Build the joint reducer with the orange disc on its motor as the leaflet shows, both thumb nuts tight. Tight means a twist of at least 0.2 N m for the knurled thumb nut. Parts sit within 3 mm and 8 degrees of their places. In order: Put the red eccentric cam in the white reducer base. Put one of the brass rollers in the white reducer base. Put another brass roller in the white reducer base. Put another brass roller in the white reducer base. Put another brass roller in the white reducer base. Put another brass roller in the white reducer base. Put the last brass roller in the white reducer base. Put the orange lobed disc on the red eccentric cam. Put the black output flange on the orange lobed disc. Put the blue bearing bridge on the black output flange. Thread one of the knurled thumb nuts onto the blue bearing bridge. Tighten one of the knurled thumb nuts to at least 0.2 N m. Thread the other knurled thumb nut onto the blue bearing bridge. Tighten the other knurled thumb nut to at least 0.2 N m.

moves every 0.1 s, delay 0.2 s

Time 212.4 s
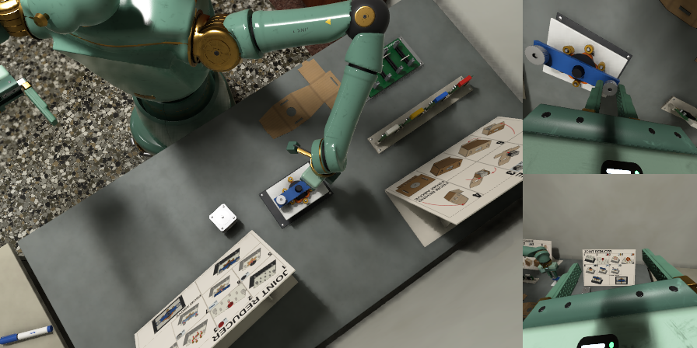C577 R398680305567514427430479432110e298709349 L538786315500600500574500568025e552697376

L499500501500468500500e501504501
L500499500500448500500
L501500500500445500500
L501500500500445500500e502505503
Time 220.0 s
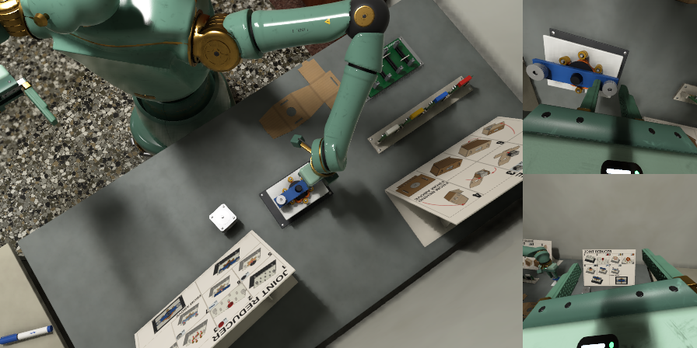C577 R398680305567514427430479431110e298709349 L538786315500600500580500561034e552696376

L500500501500463500500
L500500501500465500500
L500499501500478500500
hold
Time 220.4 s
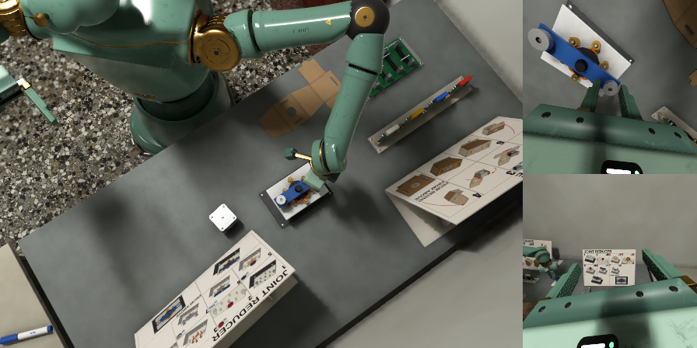C577 R398680305567514427430479431110e298709349 L538786314500600500544500590034e552697376

hold
hold
L500500500500508499479
L500500500500518499500
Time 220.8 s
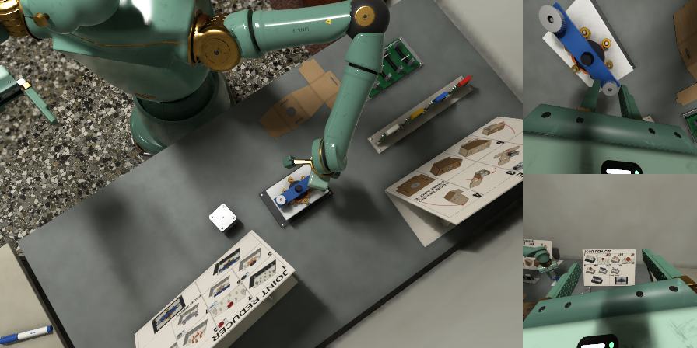C577 R398680305567514427430479431110e298709349 L538786315500600500526500597034e552697377

L500500500500534500500
L501500500500544500500
L500500500500531500500e500500500
L499500501500512500500
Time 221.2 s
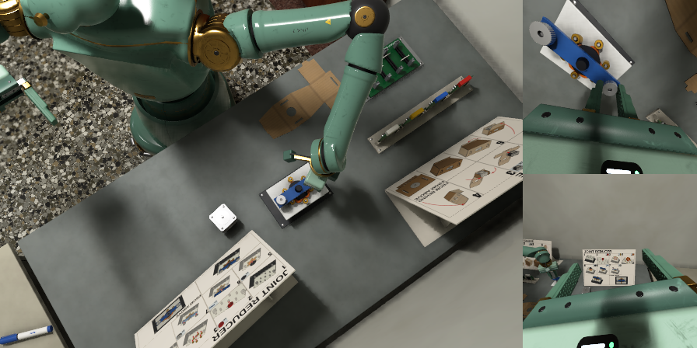C577 R398680305567514427430479432110e298709349 L538786315500600500551500586025e552696376

hold
hold
L500500501500505500500
L500500501500509501500
